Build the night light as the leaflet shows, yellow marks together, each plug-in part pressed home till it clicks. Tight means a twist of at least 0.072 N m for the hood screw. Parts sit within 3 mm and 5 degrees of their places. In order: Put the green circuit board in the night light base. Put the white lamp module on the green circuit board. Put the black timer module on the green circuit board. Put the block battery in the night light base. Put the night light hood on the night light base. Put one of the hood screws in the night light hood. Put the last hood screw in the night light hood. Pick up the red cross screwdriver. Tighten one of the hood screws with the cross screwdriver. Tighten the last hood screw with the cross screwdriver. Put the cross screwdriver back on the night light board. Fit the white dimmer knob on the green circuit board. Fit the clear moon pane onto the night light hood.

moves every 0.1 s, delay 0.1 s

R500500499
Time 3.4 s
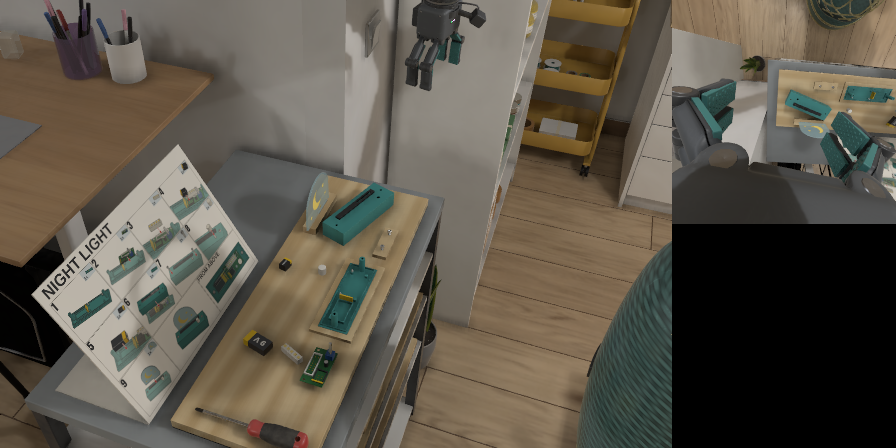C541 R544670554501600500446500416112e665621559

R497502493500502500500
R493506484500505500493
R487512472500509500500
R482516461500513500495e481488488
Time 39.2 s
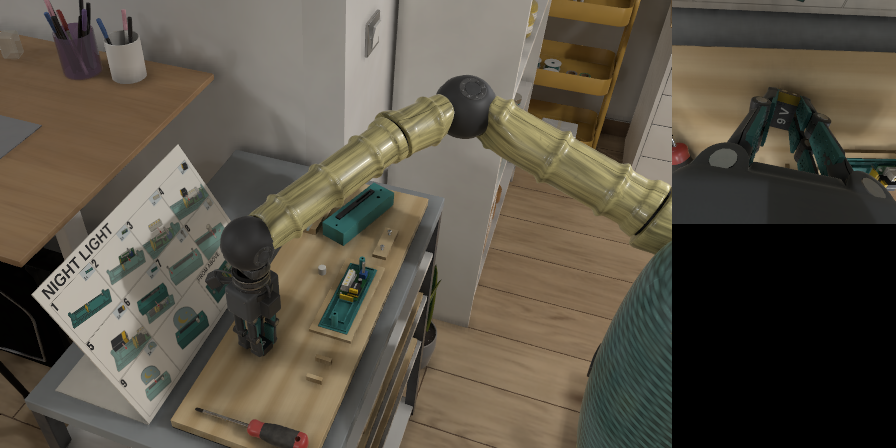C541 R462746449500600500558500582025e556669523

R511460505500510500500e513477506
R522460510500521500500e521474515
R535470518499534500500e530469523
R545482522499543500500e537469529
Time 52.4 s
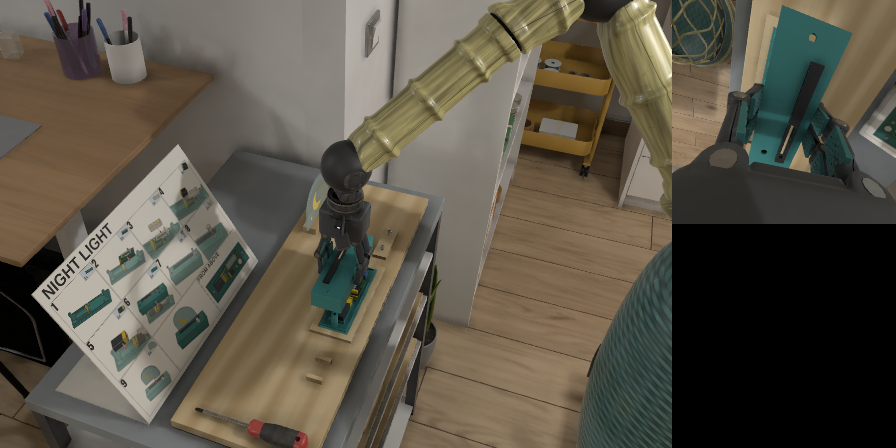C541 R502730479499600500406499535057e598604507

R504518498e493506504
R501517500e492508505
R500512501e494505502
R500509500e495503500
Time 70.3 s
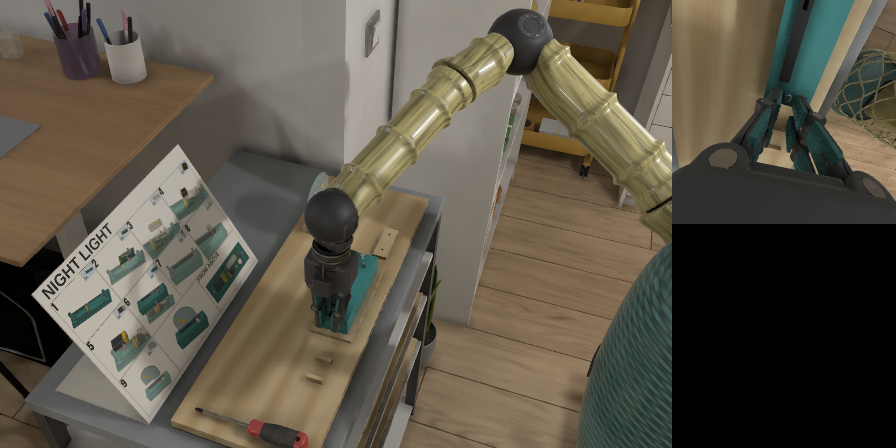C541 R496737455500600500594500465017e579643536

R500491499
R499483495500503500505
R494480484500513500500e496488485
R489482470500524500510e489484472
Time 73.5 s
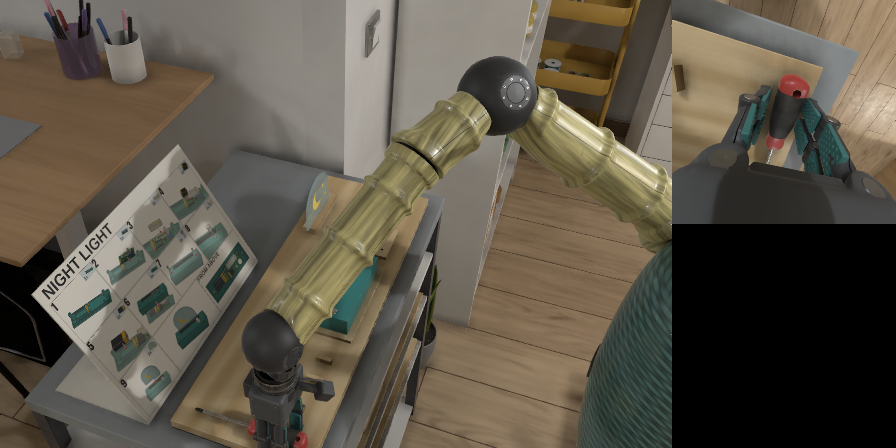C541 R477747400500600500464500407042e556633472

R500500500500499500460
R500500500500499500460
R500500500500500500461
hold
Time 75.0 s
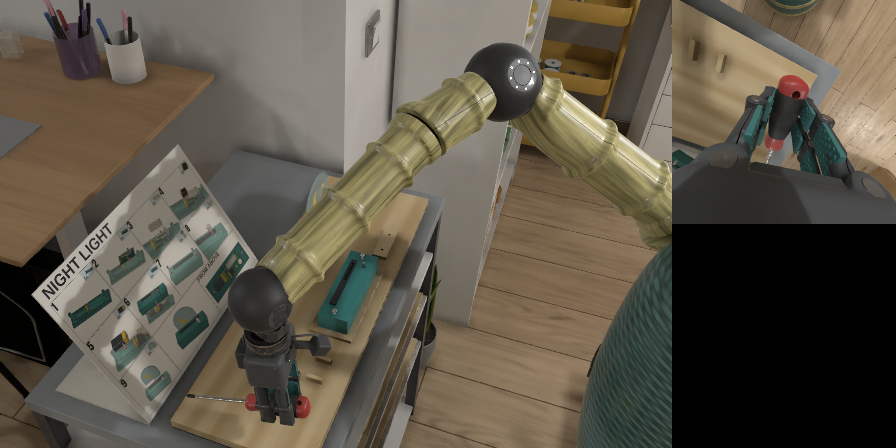C541 R477727404511599499488500401032e558632480

R504483525506455479500e482524486
R504488524510455480500e486517475
R504490524513454481500e490509471
R503490525516454484500e494505477
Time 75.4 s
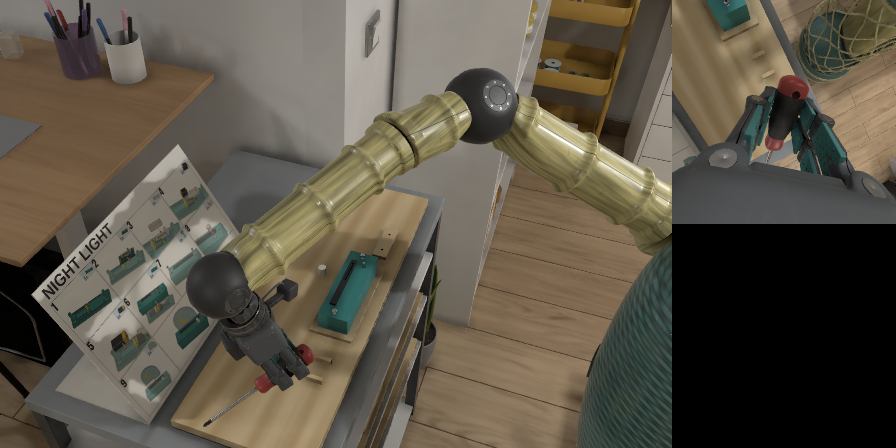C541 R479719415534592521552500415032e552642477

R503489525519454487500e498501488
R502489525521454490500e505489492
R501489524521454493500e514475495
R501489524522455497500e522466501
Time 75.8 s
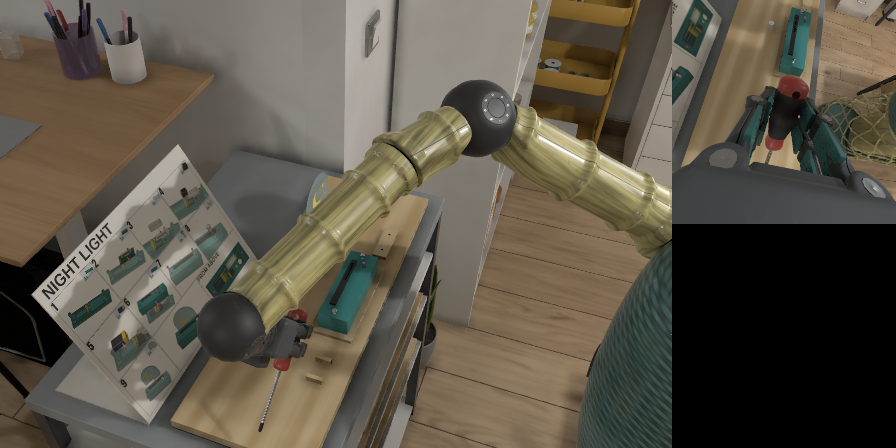C541 R480714426521574563594501467032e551641471

R501489524522455501500e528461508
R500488524521454504500e533458515
R500488523520454507500e537459522
R501490521518456510500e537464528
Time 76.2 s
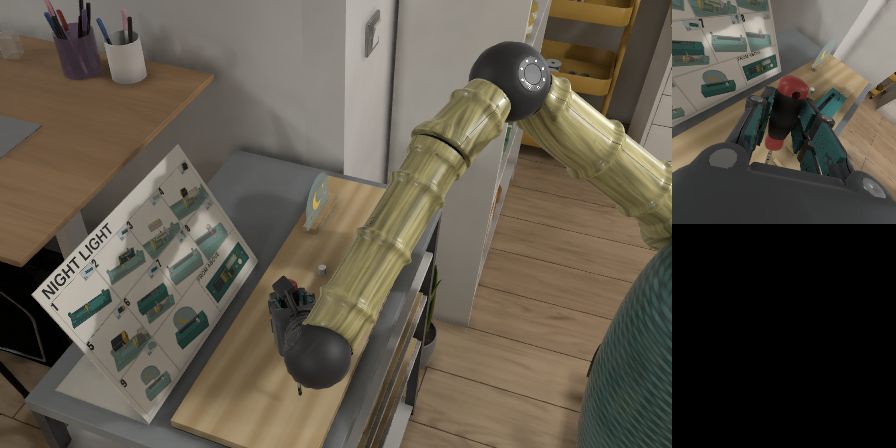C541 R479710436470550582594501534032e562625474

R502492519515459512500e536470531
R501494516511463512500e537469519
R501496514509467512500e537467499
R502497512507470511500e533470489
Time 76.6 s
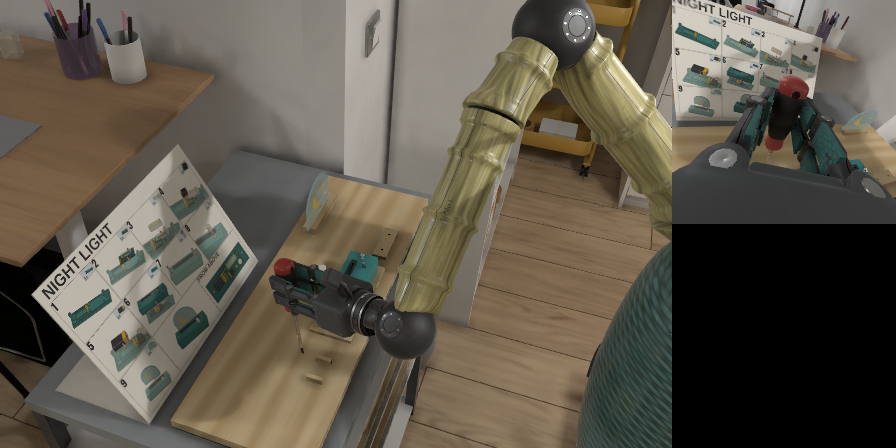C541 R479706445420523556558501581032e578611484

R503503509505475509500e519485499
R502508508503481507500e505497504
R501514506502489504500e495504501
R501516501
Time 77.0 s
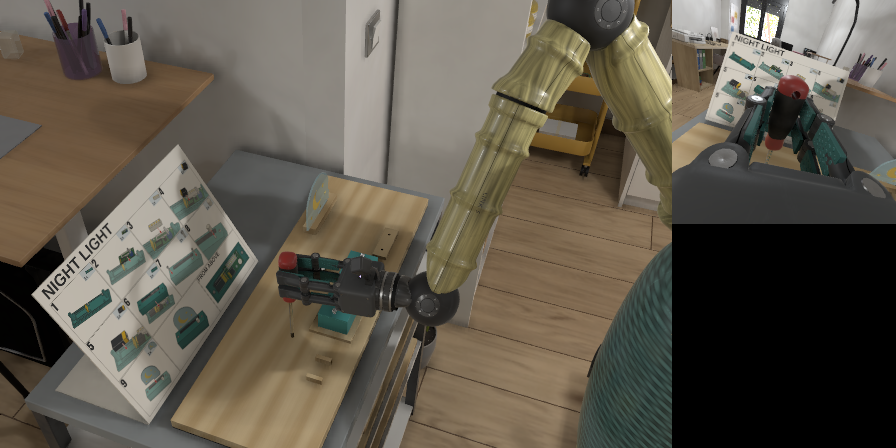C541 R480707449403506524524501597032e586604483

R501514499
R500510500
R500506500
hold
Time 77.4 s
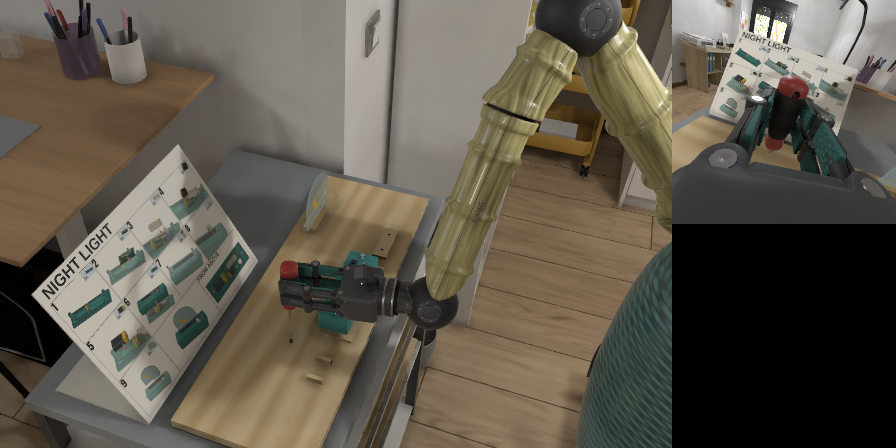C541 R480712450402505521521500598032e583607482

R500501500
hold
hold
R500502500
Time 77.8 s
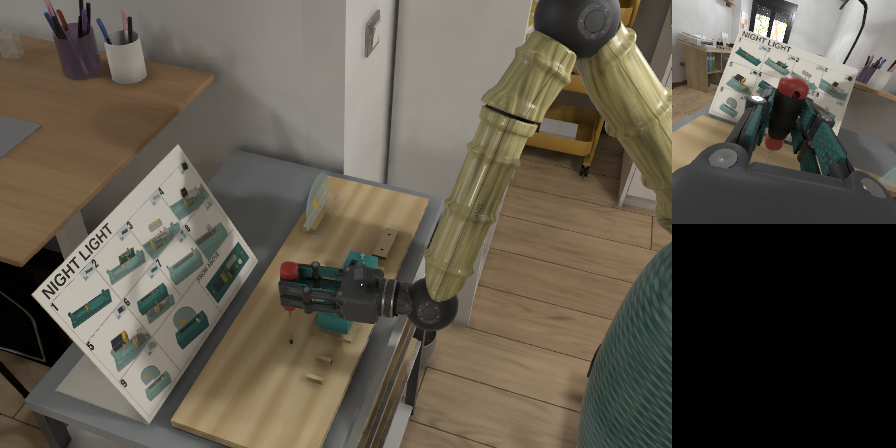C541 R480713450402505521521500598032e582607482

R500503500499500499500
R501503500498500493500
R503503500496500485500
R505503499495500475500
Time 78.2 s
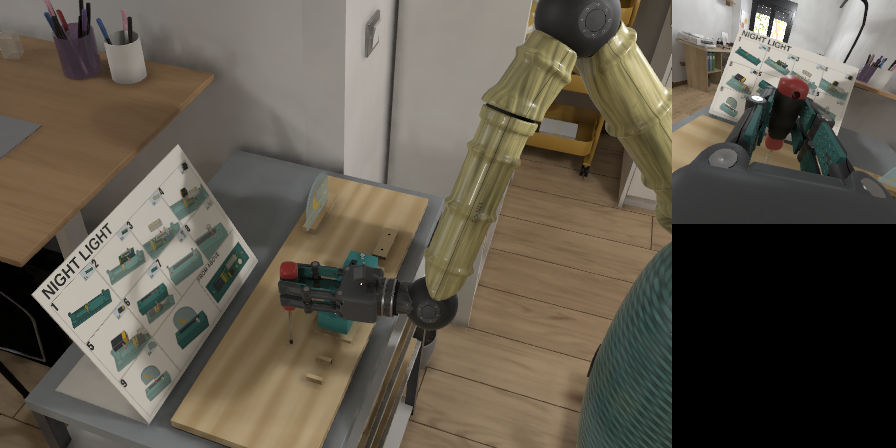C541 R480713450403508521521500598032e583606483

R507503499494500469500e542472501
R506503498494499472500
R503503499496499479500
R500504500497500483500
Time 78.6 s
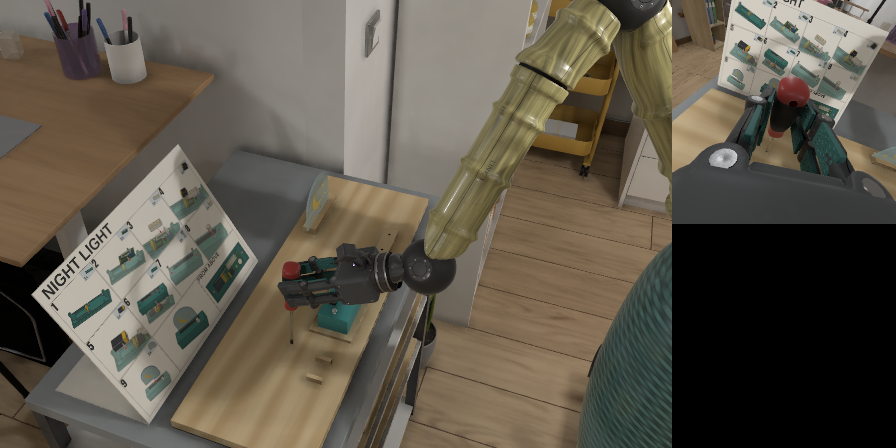C541 R481712449412543519521501598032e598596484

R501504500497500483500
R502504499497500483500e513487460
R501505499497500484500e509491465
R499505500498500486500e503496480
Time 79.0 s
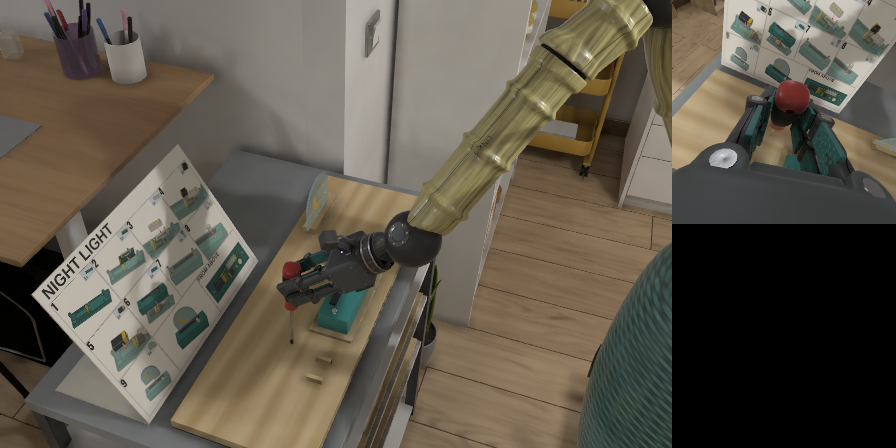C541 R481712450424563516521501598031e605590472

R499505500498500487500e497503507
R499505500497500487500e490509534
R500506500497499487500
R499506501496499487500
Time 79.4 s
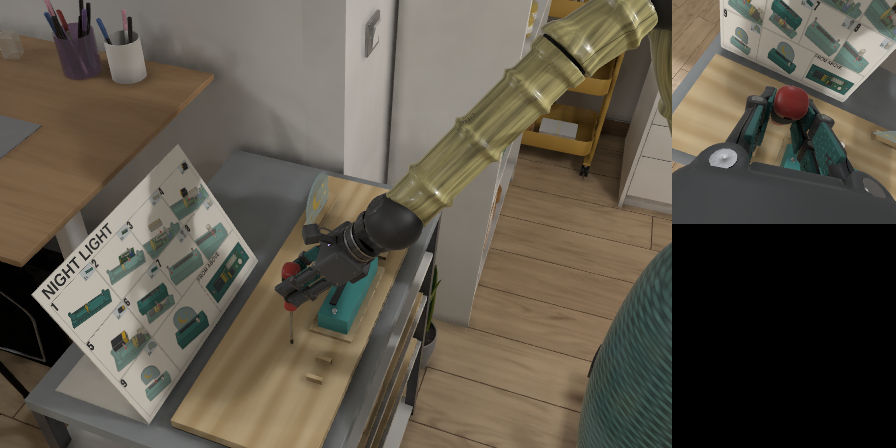C541 R481711449436576515522499598031e605590473

R500507500496500487500
R499507500496500486500
R498508500495500480500
R497508501493500472500
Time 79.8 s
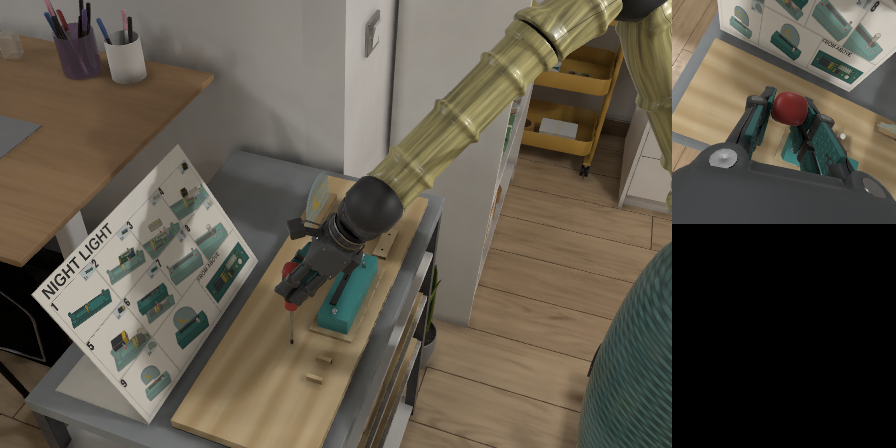C541 R481711449449586512521500598031e600597492

R497509502492500469500
R497511502492500469500
R498508500494498473500
R499500499497494483500e477527509
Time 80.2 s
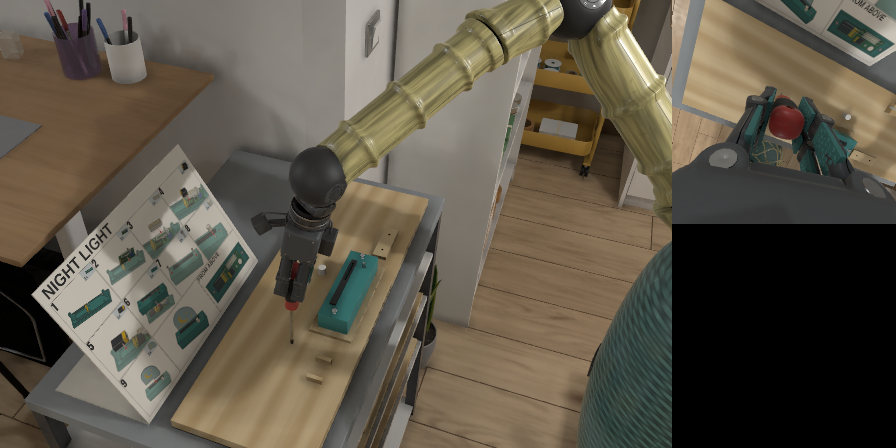C541 R480710450486599503522500598032e586613507

R501486500499489493500e491516513
R505468501499483499500
R509458504500481500500
R515464507500483500500
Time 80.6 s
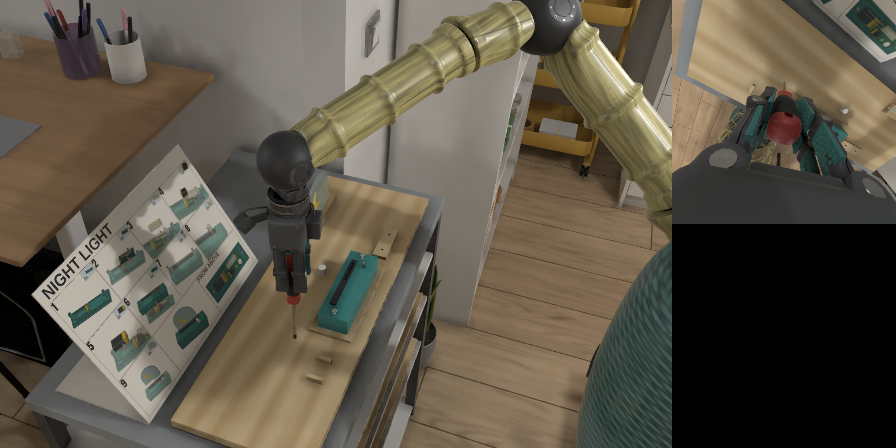C541 R480704450501600500506500600031e581620512

R519476510500488500500
R521488512500494500500
R523496513500498500500
R525502513
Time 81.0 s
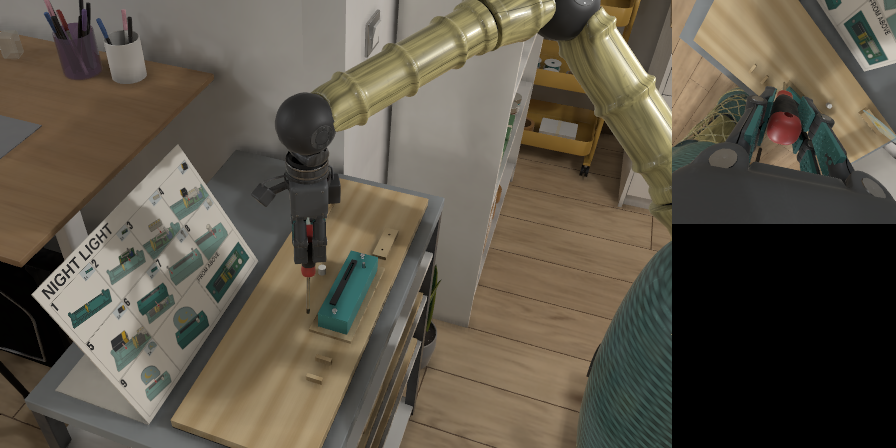C541 R488692454500600500487500599031e589617518

R523505513
R515507509
R506507503
R501505499
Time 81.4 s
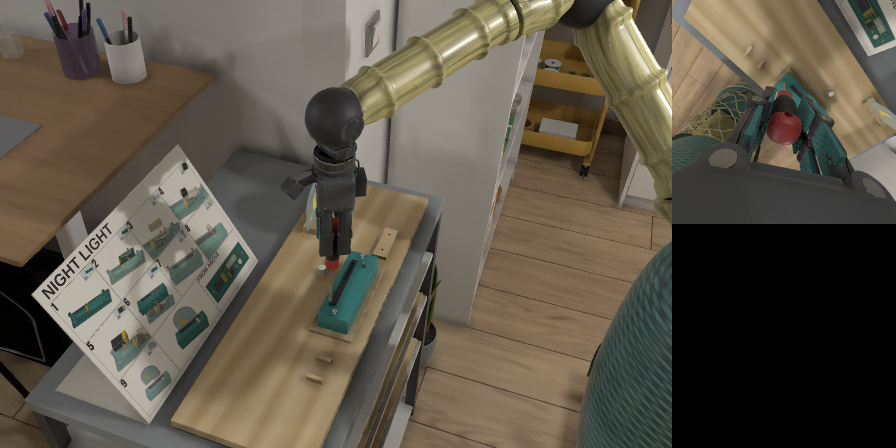C541 R497694460500600500487500599031e597615524

Re499503503
hold
hold
R500500500
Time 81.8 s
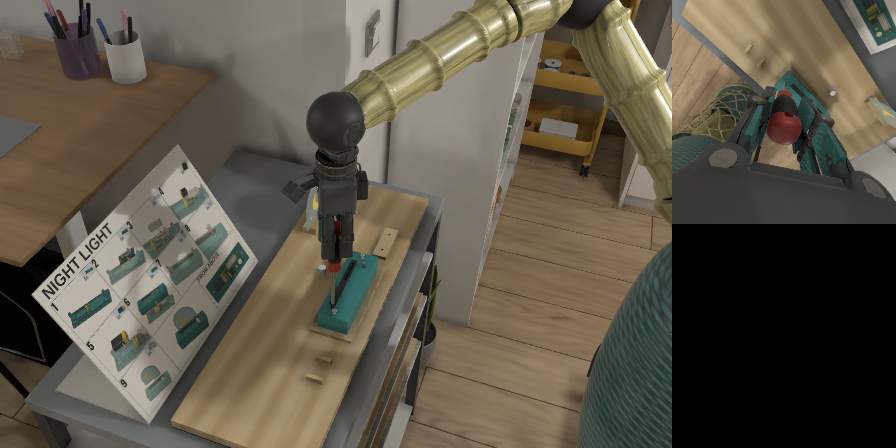C541 R497696460500600500487500599031e596616525

hold
hold
R500500500500510499500
R500501501500520498500
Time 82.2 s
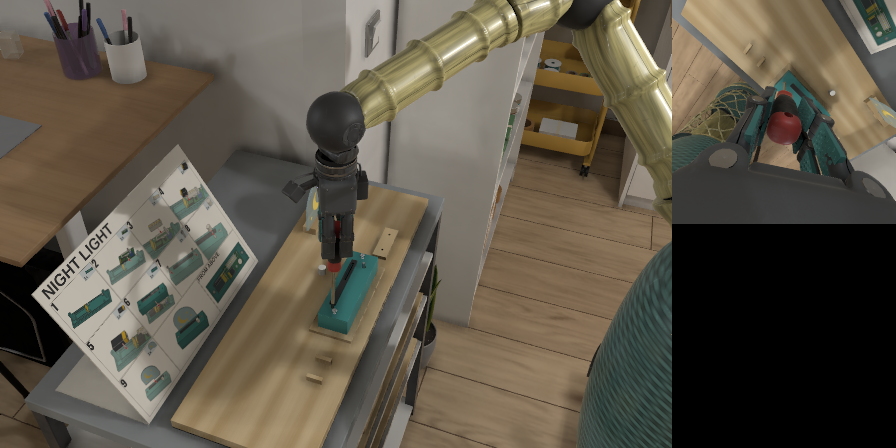C541 R497696460500600500487500599031e596616525

R500502500500524498500
R501504500500522500500
R500506500500514500500
R500505500
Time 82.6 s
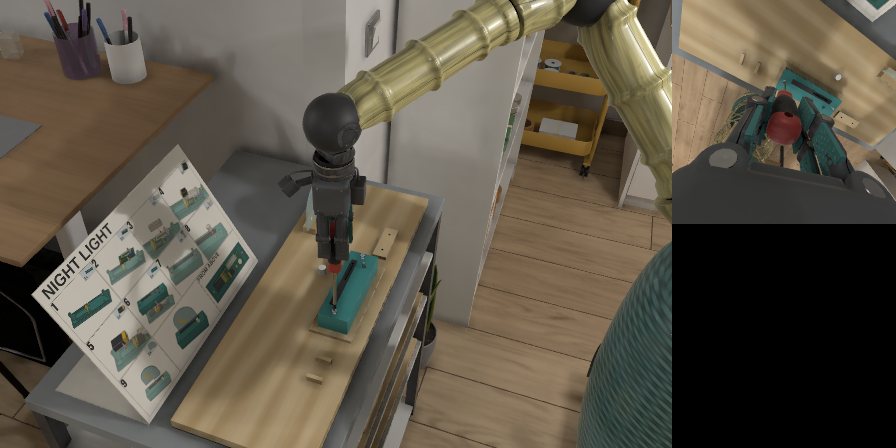C541 R497697460502600499519500598031e597612521

R499504500
hold
hold
R500503499501518501500
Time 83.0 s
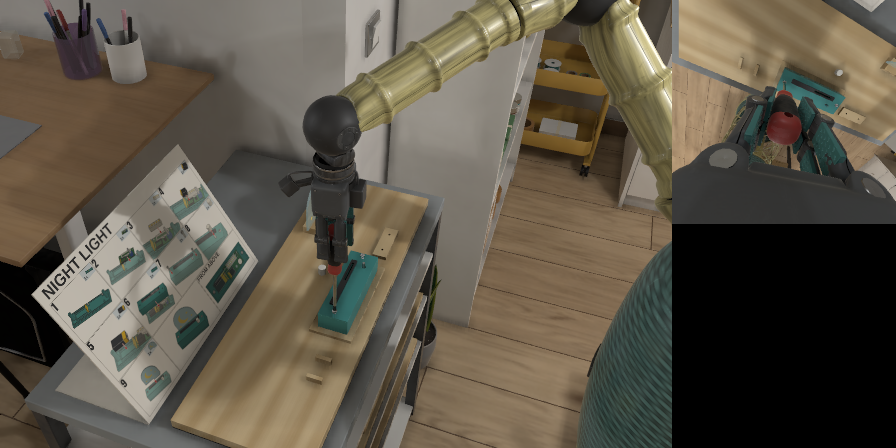C541 R497698460503600499523500597031e597612520

R501503499501538502500
R501503499501550502500
R500503500501556501500
R499503500501559500500
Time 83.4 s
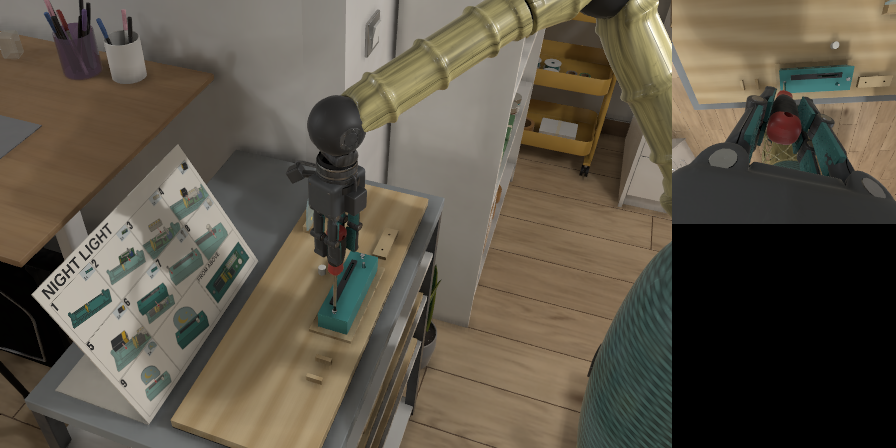C541 R498698460500600498573501569031e601605513

R498503500501559499500
R499503500501560499500
R501503501501560500500
R501503501501560500500
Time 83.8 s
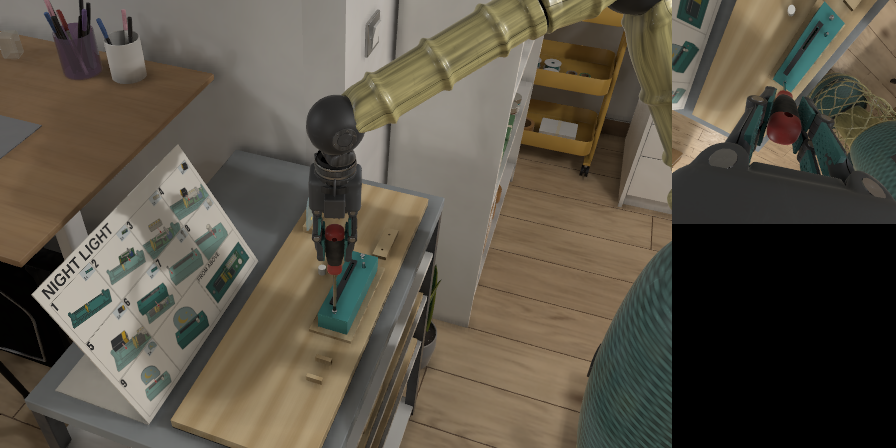C541 R497698460500600498599500487031e604595494

R501503502500560499500
R501503501500559499500
R501503500501559499500
R502502499501560499500
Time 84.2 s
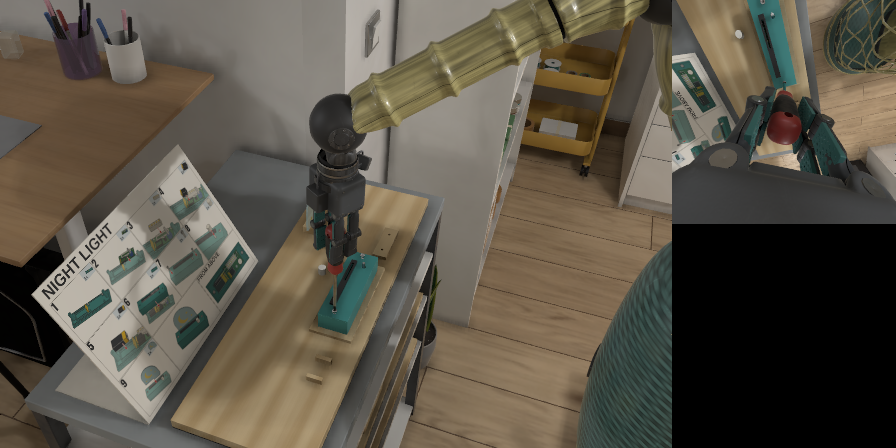C541 R497698461498600498552499415031e607589473

R501502499501559499500e498501444
R501502501500554499500e497503465
R501502500500549499500e497502485
R501502500500546499500e498501495
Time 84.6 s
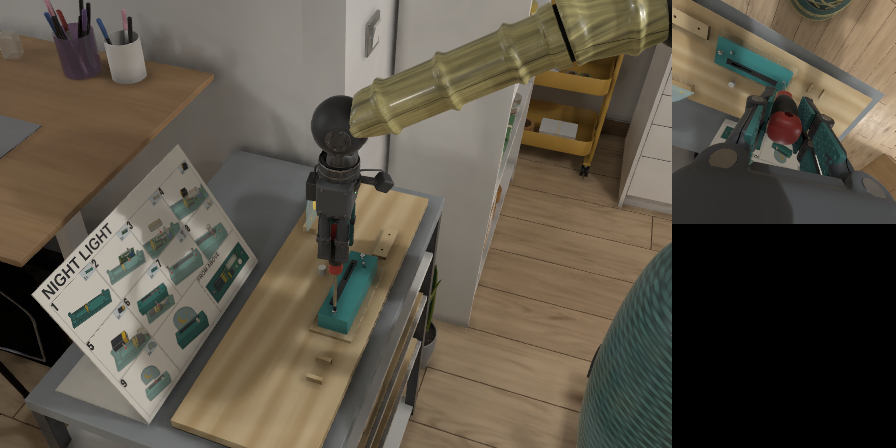C541 R497698460498600499471499404031e608589452

R501502500500546499500e497501498
R501502499500546499500e497502499
R501502499500546499500e497502500
R501502500499546499500e497501505
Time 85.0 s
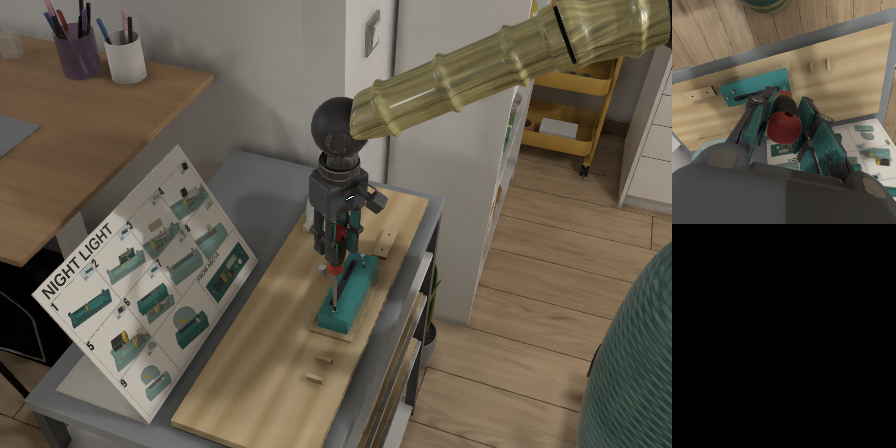C541 R497698460498600501417499444031e608589451

R500502500499545499500e497501507
R500502500499544499500e497501512
R500501500499538499500e498500517
R501498500499518500500e501499521
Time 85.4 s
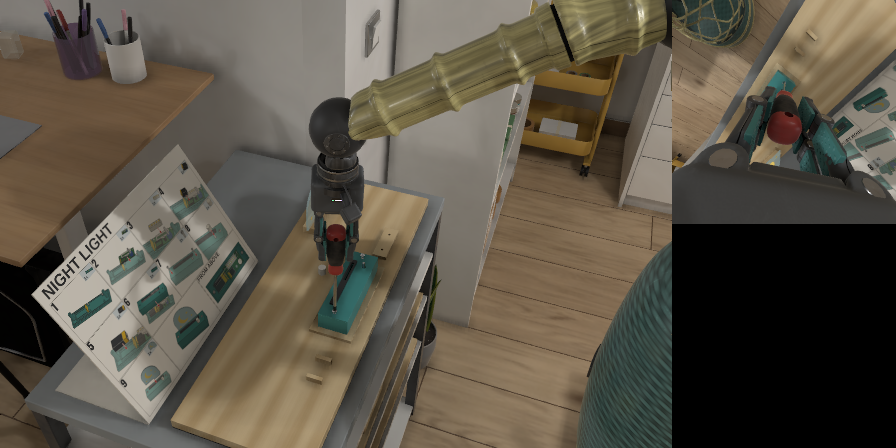C541 R497698460499600501400499507031e607589453

R501495499500495500500e503498531
R501494499501474500500e502500541
R500496501501459500500e501502545
R500499501501449500500e499506550
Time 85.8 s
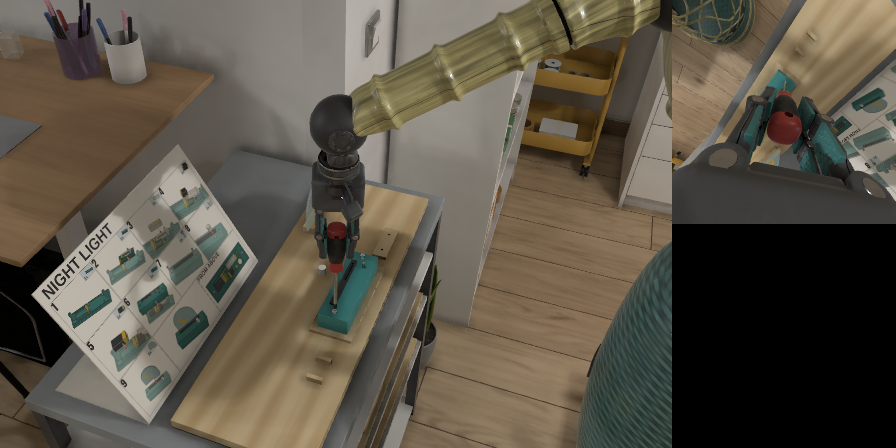C541 R498696460499600502400499491031e608588465

R500500501500443500500
R500500500500441500500
R500500500500441500500e494517554
R500500500500441500500
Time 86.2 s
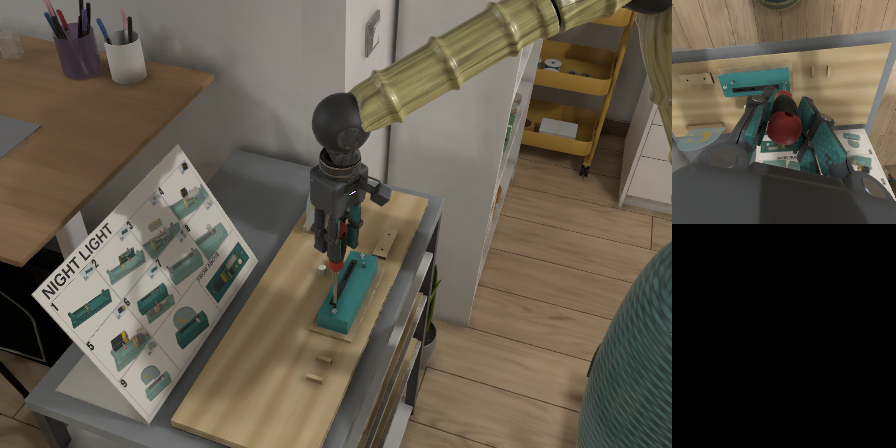C541 R498696460498600501442499419031e607592488

R499500501500443500500e491523550
R499500501500449500500
R499500500500454500500e493517528
R499500499500453500500
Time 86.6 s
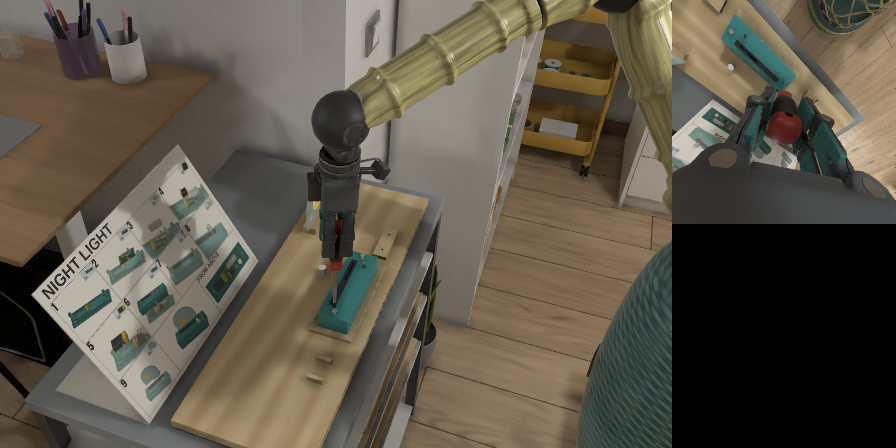C541 R497696461498600499519499402031e604601509

R500500497501447500500
R500501500500442500500e488528534
R500501500500441500500e487532535
R500500500500442500500
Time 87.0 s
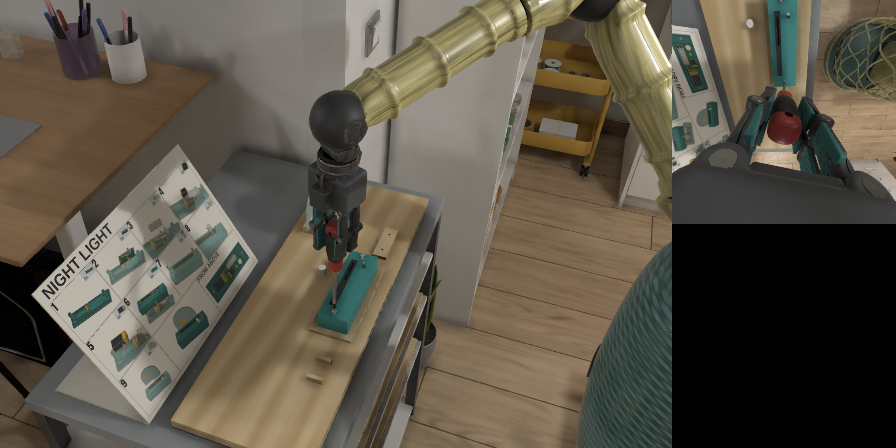C541 R497696460499600497584499447031e600610521

R499500499500443500500e486529525
R499500498500443500500
R500501500500444500500e487528519
R500500500500444500500
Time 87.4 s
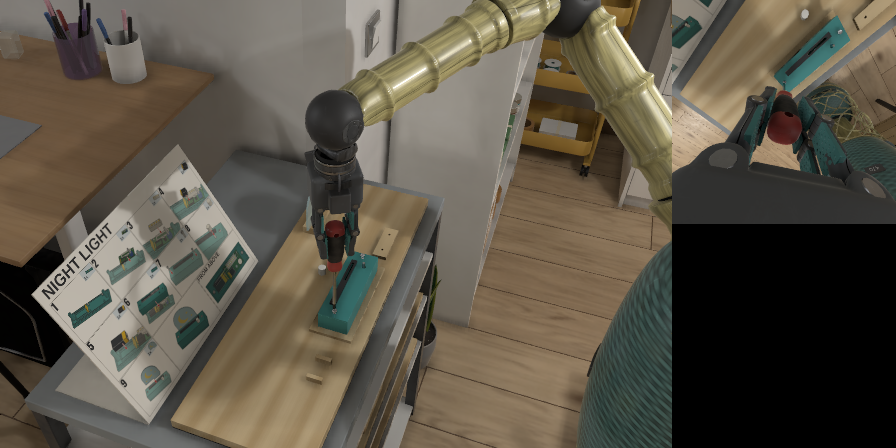C541 R497696460501600497596500530031e594623532

R500500498501443500500e487527514
R500500497501445500500
R501501499500450500500e490522510
R501500499500459500500
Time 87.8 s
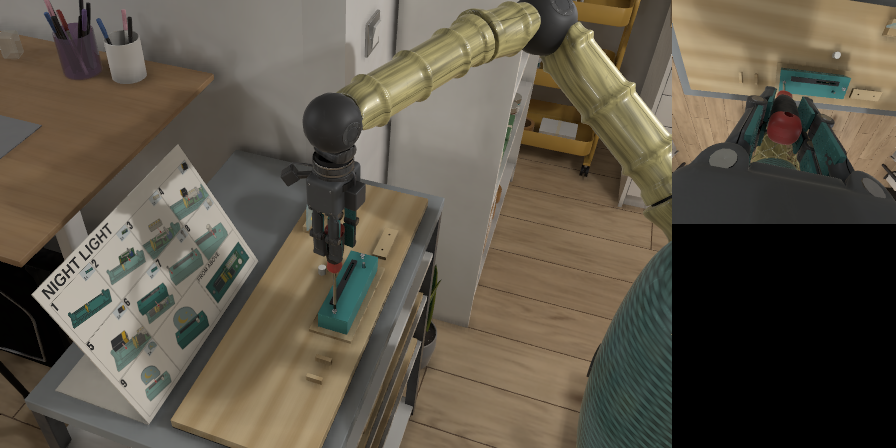C541 R497696460502600499543500590031e588634538

R501500500500477500500
hold
hold
hold
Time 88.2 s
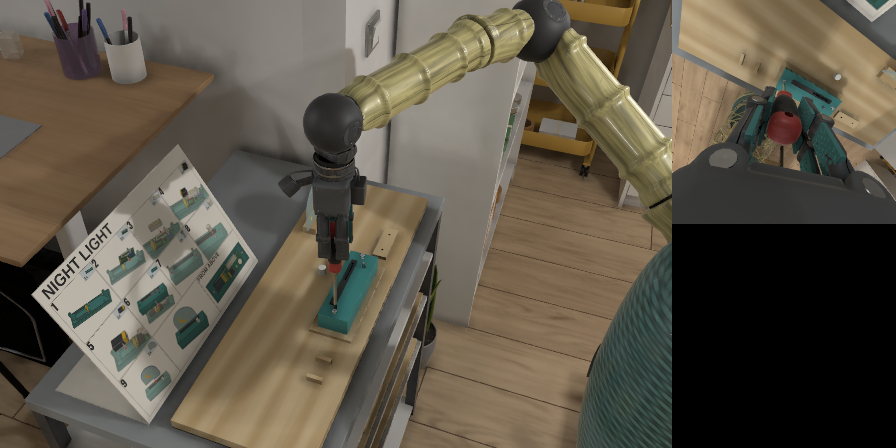C541 R497696460503600499515500599031e587639540

R501504500500500501500
R502508499500502502500
R501506500500515502500e502497500
R499503500500530501500e504490496
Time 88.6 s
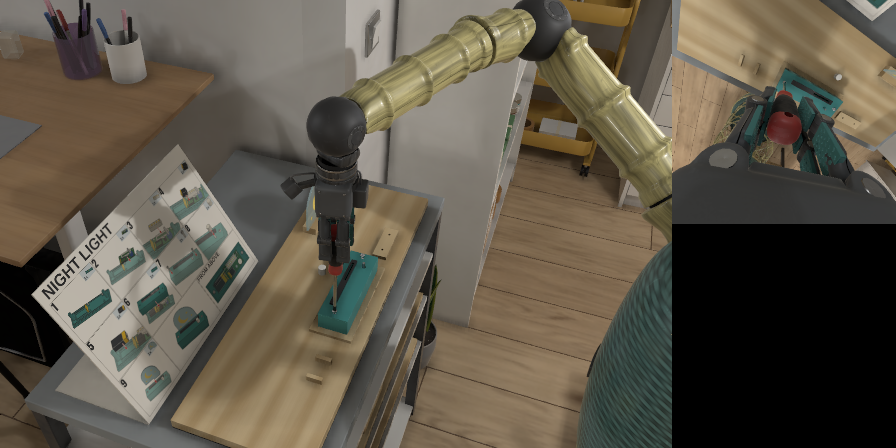C541 R498698460501600499519500598031e587639541

R498503498501542501500
R499503499501550501500e508478487
R500503500500555501500
R500503501500557501500e510476484
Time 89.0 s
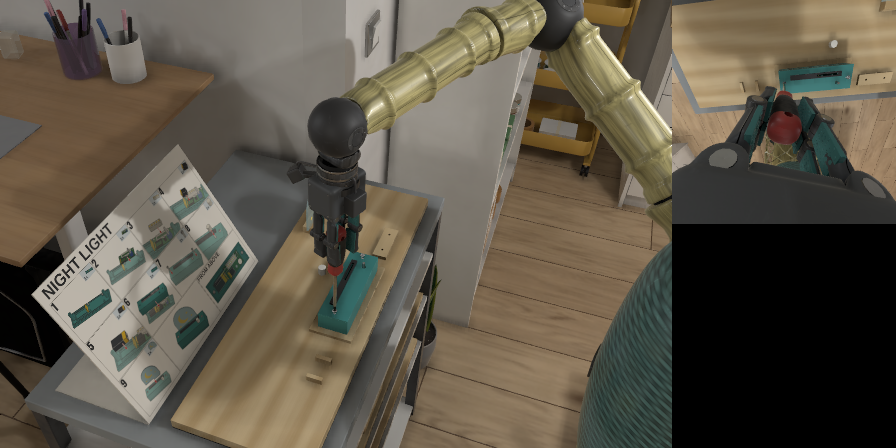C541 R498698459500600500575500567031e590632537

R499503501500557500500
R498503501500557499500
R498503500501558499500e509472475
R501503500501559500500
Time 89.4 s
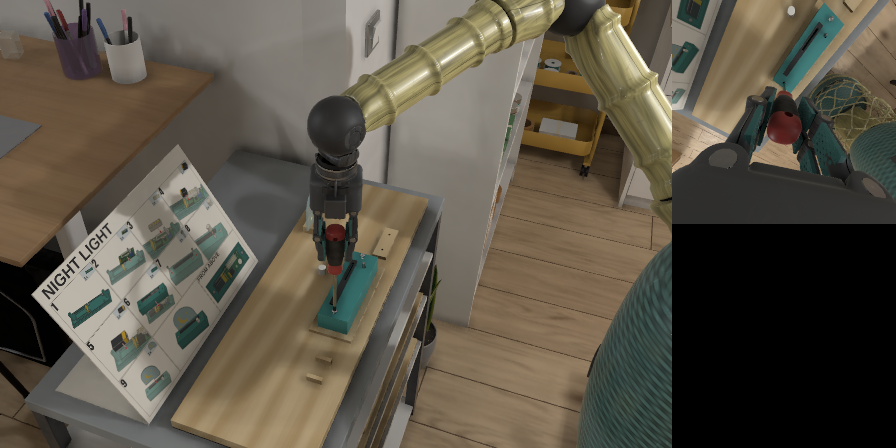C541 R497698460500600499599500488031e595621530

R501503500501560500500e511471471
R501503502500560499500
R501503501500560499500
R501503499501560499500e509472459
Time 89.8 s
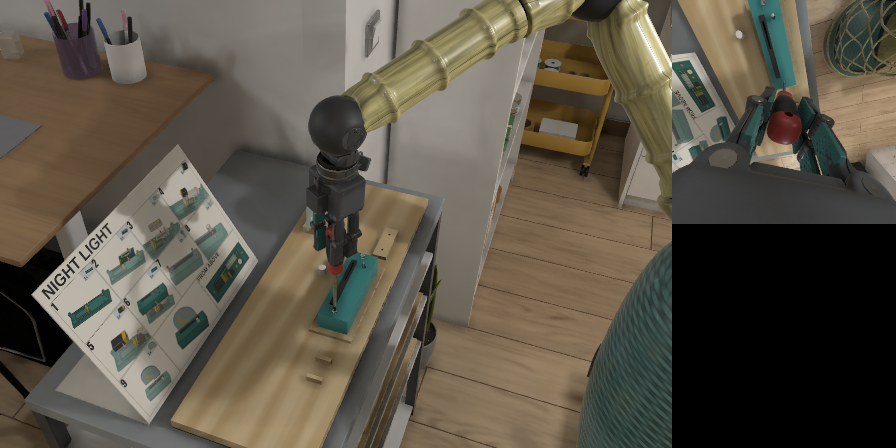C541 R497698460499600498553499415031e600609518

R501503499501560499500
R501503500500560499500
R501503500500561499500e507478451
R501503501500561499500
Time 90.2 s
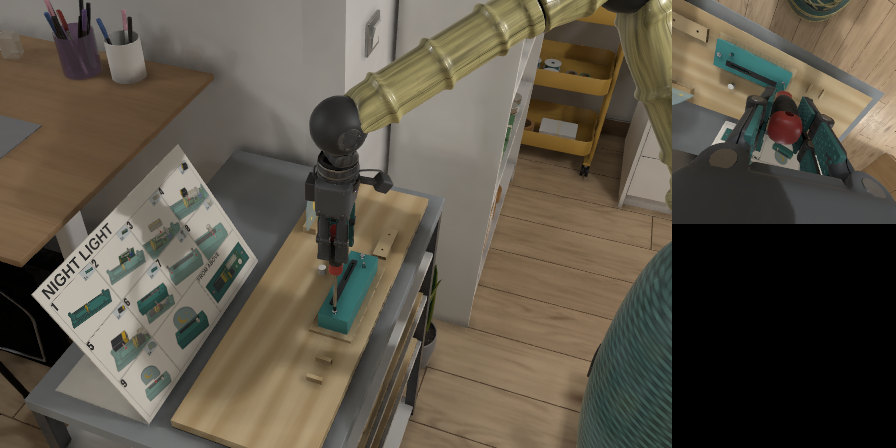C541 R497698460499600498467498405031e604598501

R501503499501560499500
R500503499501560498500e502487442
R500503500501554498500
R501502500501544499500e500495460
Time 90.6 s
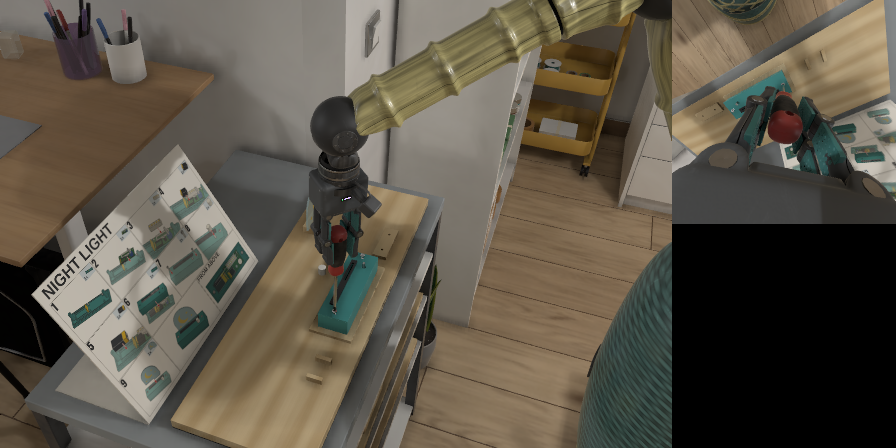C541 R497698460499600499406498465031e607590479

R501500500501527499500e500498484
R501496501501507499500e499501506
R501494502501485499500e499503521
R500495501502467499500e499505530
